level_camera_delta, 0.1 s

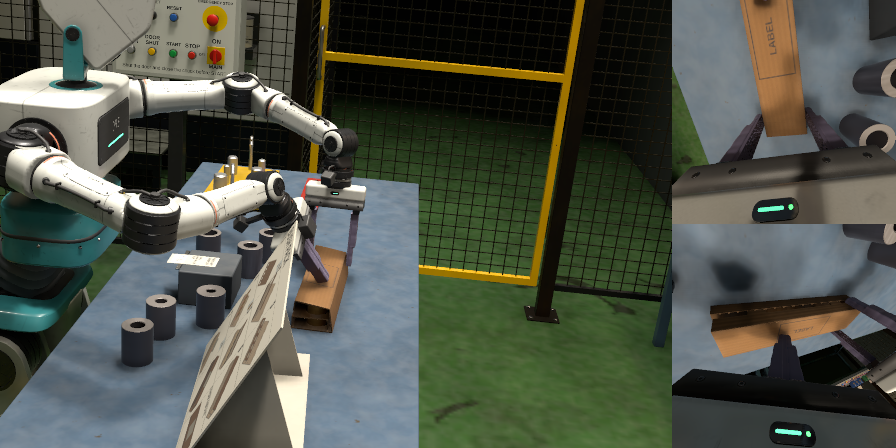R 30 749 1737, 47 81 36, 10 -46 88, 0. L 49 781 1912, -1 99 -11, -99 0 12, 76. Base. Camera 825, 3 34 94, 100 -8 0

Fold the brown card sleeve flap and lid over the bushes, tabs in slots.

R500506501500500500500 L500501497499500500499 B500500500
